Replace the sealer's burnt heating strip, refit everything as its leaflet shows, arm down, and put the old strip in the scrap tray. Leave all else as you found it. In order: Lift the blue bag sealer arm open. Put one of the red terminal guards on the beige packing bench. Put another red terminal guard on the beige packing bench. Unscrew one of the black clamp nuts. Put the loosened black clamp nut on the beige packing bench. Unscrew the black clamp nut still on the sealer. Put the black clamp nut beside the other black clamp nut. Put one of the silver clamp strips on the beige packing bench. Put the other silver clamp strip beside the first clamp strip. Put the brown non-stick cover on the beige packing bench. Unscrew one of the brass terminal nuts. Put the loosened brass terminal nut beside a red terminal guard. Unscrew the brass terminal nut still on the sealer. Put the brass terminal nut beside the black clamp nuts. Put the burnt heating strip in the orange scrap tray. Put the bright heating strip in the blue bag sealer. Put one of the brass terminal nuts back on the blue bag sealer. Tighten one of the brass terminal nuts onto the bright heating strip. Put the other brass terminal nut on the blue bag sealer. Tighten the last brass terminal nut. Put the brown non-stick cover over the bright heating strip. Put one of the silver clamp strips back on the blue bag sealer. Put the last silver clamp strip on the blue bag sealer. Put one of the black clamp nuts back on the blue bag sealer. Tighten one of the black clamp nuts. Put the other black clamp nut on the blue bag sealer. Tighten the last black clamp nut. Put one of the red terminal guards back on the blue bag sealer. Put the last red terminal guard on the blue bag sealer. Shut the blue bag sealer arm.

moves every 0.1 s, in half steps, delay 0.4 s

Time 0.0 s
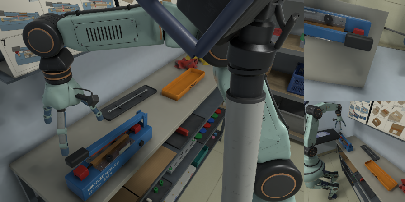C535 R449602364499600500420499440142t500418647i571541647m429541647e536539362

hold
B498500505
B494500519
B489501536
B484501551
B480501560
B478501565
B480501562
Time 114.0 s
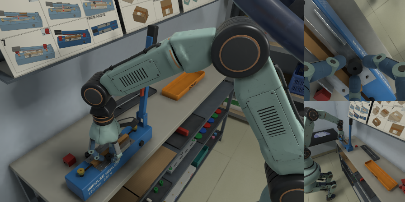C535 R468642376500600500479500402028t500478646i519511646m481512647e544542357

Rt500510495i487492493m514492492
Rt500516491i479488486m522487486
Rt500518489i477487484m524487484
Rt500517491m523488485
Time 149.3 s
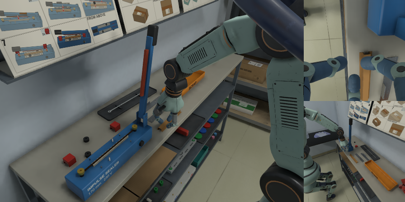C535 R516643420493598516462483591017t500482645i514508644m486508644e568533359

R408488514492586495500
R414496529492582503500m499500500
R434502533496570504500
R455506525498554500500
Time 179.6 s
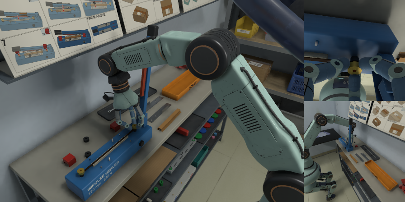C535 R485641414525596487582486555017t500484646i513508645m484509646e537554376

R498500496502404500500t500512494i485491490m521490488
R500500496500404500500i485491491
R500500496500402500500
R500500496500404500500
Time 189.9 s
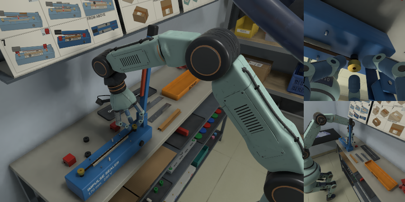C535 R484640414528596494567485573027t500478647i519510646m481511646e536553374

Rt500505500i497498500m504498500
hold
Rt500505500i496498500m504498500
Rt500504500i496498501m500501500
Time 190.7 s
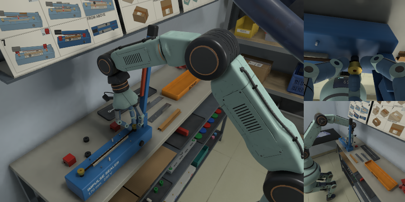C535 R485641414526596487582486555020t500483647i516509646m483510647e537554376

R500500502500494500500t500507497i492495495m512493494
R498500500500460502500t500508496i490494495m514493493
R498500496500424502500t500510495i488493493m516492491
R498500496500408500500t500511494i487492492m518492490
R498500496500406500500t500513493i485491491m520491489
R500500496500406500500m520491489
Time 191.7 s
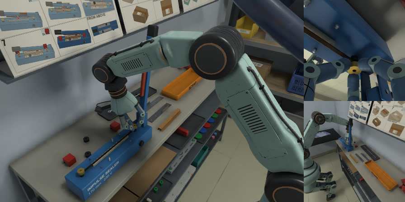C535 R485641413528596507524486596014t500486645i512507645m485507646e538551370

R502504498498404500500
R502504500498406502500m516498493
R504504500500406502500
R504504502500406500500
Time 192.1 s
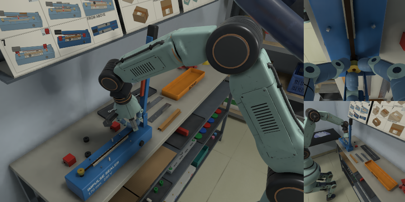C535 R486640413516596525455485588012t500485646i512507645m487504644e544544364

R502504502498406500500
R502504502498404500500
R502504504498412502500t500515492m513495494
R500504504498444502500i484495491m512493494
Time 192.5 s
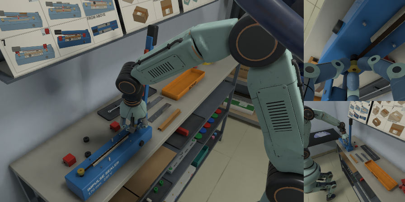C535 R486640413496595530408485537012t500485646i513506645m488505644e554538360

hold
hold
Rm511492494
Rt500511495i487496494m508494496
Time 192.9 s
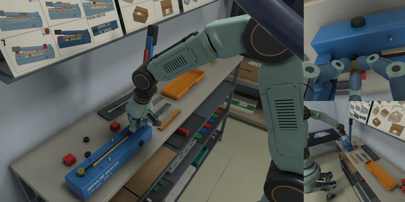C535 R487640413479595521405485474011t500486645i514503644m490508644e560535359

Rt500504498i496499498m503498499
Rt500499500i501501500m499501500
Rt500497500i503502500m497502500
Rt500497500
Rm496502501
Ri501501500m497502501
Rt500500499
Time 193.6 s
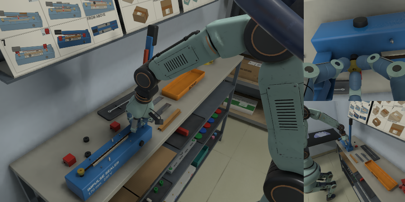C535 R487640413478595520406485470013t500484646i515503645m490507643e561535359

R500500498500506500500
R501494494500540498500
R499486492500576498500
R495488493500592500500t500499500i500501500
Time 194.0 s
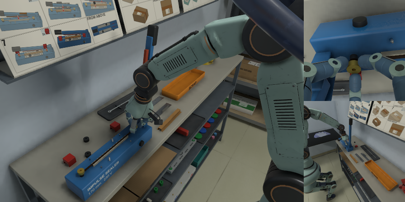C535 R486641413478595520406485470019t500482646i517505645m486510644e561535359

R492496497500596500500t500498501i501503501m498500501
R492500499500594500500t500497502i502504502m496501502
R490502499502594500500i502504502
R492500501502596500500t500498501i501503501m497501502
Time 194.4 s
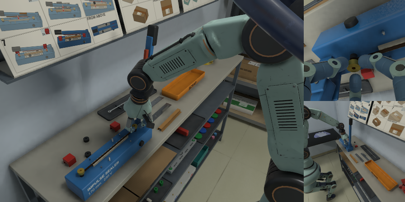C535 R486639412487596526401485507020t500482645i517505645m486510644e560535359

R492500503500596500500
R493500505500594500500
R493502507500594500500i501501500m499500500
R495502508500594500500
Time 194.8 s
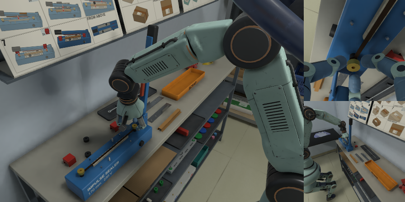C535 R485639412507596528430485570026t500479647i519509646m483511646e552539361

R497502508500594500500
R497500508500594500500
R499502508500594500500
R505508507500594500500
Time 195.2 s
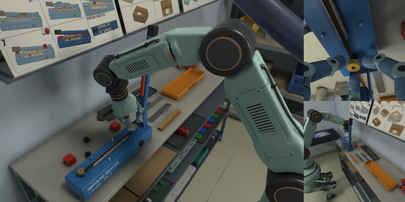C535 R484639413524596516494485599028t500478647i519511646m481511647e542546366

R508514505500588500500
R506512503500554500500
hold
R500500500500502500500
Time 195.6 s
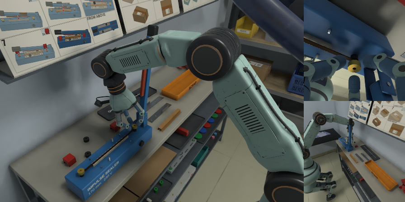C535 R484639414528596496560485579028t500478647i520511646m481511647e537552372

hold
Rt500505500i496498500m504498500
hold
Rt500505500i496498500m504498500
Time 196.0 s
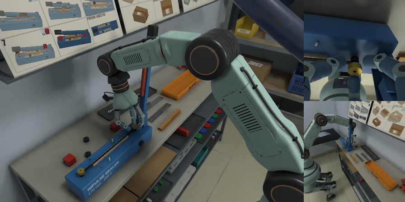C535 R485641414525596487582486555028t500478647i520511646m481511647e537554375

Rt500504500i496498500m500500499
Rt500501499i498499499m503498498
Rt500506497i493496496m510494495
Rt500510494i488493492m516491492
Rt500505498i493496497m510494496
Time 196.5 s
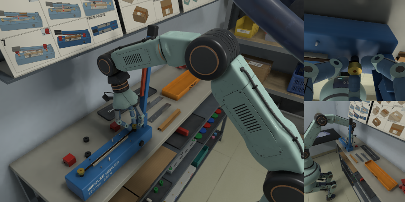C535 R485641414525596487582486555021t500483647i516509646m483510647e537554375

R500500500500494500500t500506497i492496496m511494495
R498500500500460500500t500507496i490495495m513493493
R498500498500426500500t500509496i489494494m515493493
R499500494500410500500m516493492
R500500496500406500500t500511495i488493493m518492491
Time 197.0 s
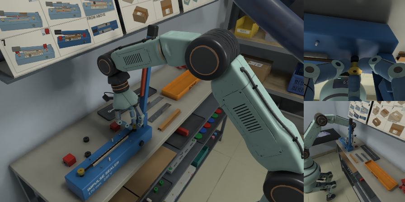C535 R485641414525596487582486555016t500486645i513507645m484509646e537554375

R500500496500404500500t500509495i490494494m516493492
R500500496500404500500t500511494i488493493m518492491
R502500496500404502500t500513493i486493491m519491489
R504502498500406502500i485491491m521495489
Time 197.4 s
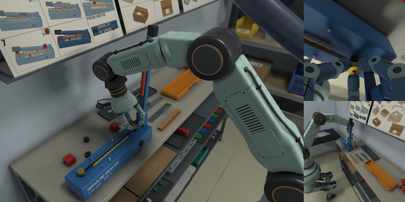C535 R485641413529596502541485590015t500486645i512507645m484508646e537552372

R504502498498406500500
R502504498498406500500t500514492m516497493
R504504500498404502500
R506504503500406502500t500513493i486495492m514493492
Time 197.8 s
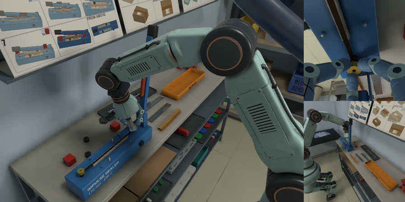C535 R485641413520596521471485595013t500485645i512507645m486504644e542546366

R504504502500406500500
R504504504498406500500
R504504504498406500500
R502504504500412502500i485495492m513492493
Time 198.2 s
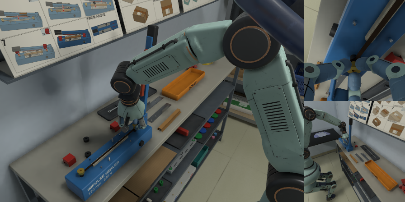C535 R486640412501596529416485553010t500487644i512504644m488507644e551539361

R500504504500446502500
R498504504498482500500
hold
Rm512491493
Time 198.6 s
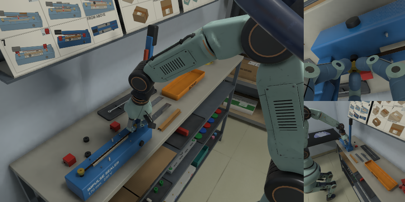C535 R487640413482595524402485485010t500487644i512504644m489507644e559535359

R496504502500500500500t500510496i488497494m509493495
Rt500503498i496499498m503497498
Rt500499500i501501500m499501500
Rt500497499i503502500m497502500
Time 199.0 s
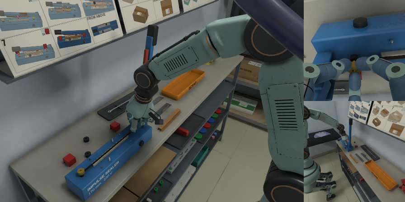C535 R487640413478595520406485470010t500487644i512504644m489507644e561535359

Ri503502500
R498504502t500498500
R500502500498508500500t500499500m497502501
R500494496498536500500
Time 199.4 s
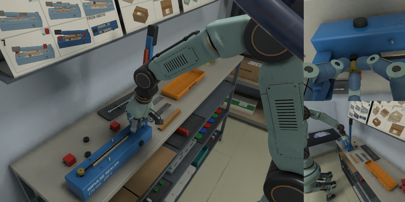C535 R487640413478595521406485469013t500484645i513504644m489507644e561535359

R501486492500566500500
R497488492500578500500t500499501i501502501
R494496495500580500500t500497501i502504501m498501501
R492502499500580498500i503504502m497501502
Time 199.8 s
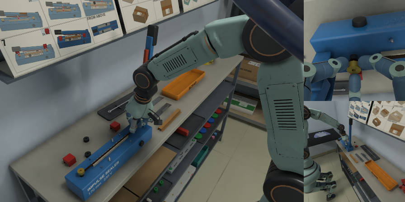C535 R486641413479596521404485475019t500482645i516506644m485509644e561535359

R494502501500582498500t500497501i503504502m497501502
R494508503500582500500
R495514508500574500500m498501501
R499512508500546500500
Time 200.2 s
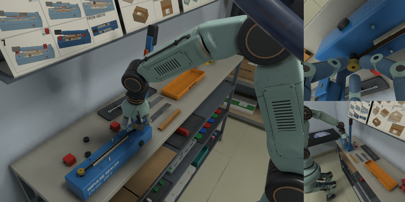C535 R486639412494596529406485531022t500480645i517508645m484510645e558536359

R502506504500516500500m495501501
Rm495503501
Rm495503501
R500502502t500504500i495498500m502500501
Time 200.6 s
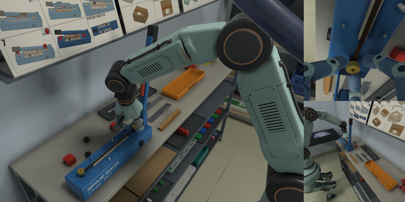C535 R485640412510596527437485576025t500478646i519511647m484509646e549541362

hold
Rt500504500i495497500m503499501
Rt500504500i496498500m500501500
Rt500502499i496497498m505498498
Rt500508496i489494493m512494493
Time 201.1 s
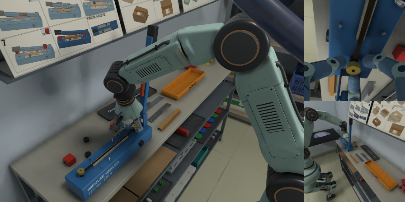C535 R485641413511596527440485578026t500479646i519511647m482509646e548541362

Rt500513493i483490489m520490489
Rt500514492i483490488m520490488
R500500498500492500500t500513493i484490489m519490489
R504502498500456500500
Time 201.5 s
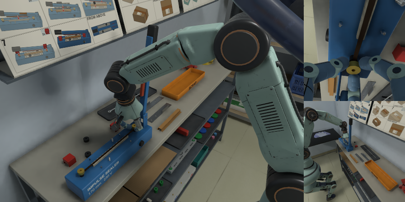C535 R486641413511596527440485578018t500483646i514508647m484508647e548541363

R506502499498416500500
R508502501498396500500t500512494i485488489m520494489
R508506503498394500500i486490491m516497493
R508506505498396500500
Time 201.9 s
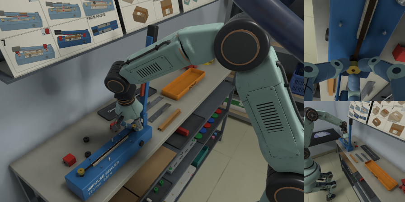C535 R486641413510596527438485577014t500485645i511508645m486507645e548541362

R506506505498402500500i488485490m519501492
R504506504500434500500i488481489m519504493
R500506502500472500500i490478489m520507493
Ri492476489m520508493
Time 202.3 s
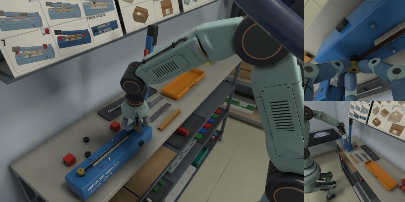C535 R486640412490595528403484519012t500486644i509509644m486501644e557536359

R498506502i492475489m521510493
Rt500509496i490481490m517505494
Rt500504498i495493497m506501498
Rt500499500i500501500m499500500
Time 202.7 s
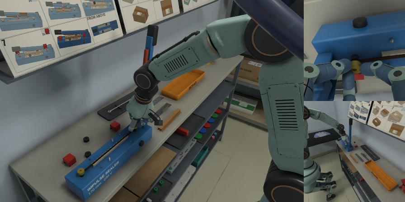C535 R487640413478595522405485472013t500487644i507514645m486498643e561535359

Rt500497500i502501500m498502500
Rt500497500i504501500m497502500
Rt500498500
Rm497502501
Rm498502501
R500500500500502500500m499502501
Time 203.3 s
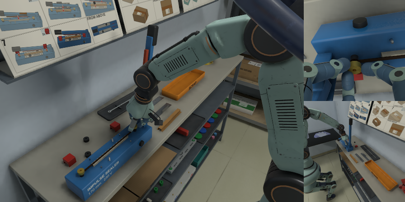C535 R487641413478595521405485472016t500484644i508516645m485497642e561535359

R500496498496524498500
R500490496494550495500m500502501
R496492500485564490500i502500500m499502501
R493498505473566485500t500498501i505498501m499506502
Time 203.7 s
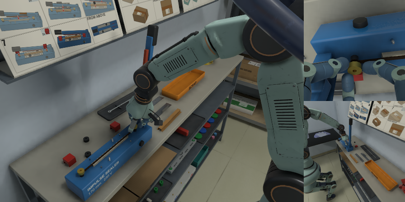C535 R487641413479595521405485472020t500483644i511516645m482499643e561535359

R493504509472556483500t500496502i506497502m499508503
R495508508477542486500t500496502i506497502m499508502
R498506502487526493500
Ri502499500
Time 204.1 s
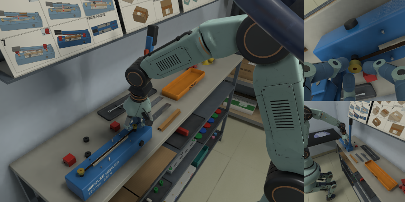C535 R487639413491598518401489510021t500483644i512516645m482501644e558536360

hold
hold
Rt500503500i498497500m503499500
Rt500504500i497497500m504499500
